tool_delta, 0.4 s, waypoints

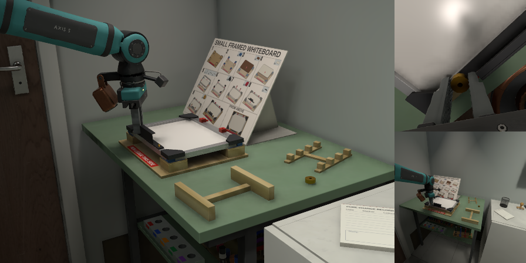R -182 393 1237, 2 100 2, -8 2 -100, 23. Base. Camera 1258, -1 32 95, 100 5 0

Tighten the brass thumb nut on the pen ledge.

R500500500499500625477 B500500500
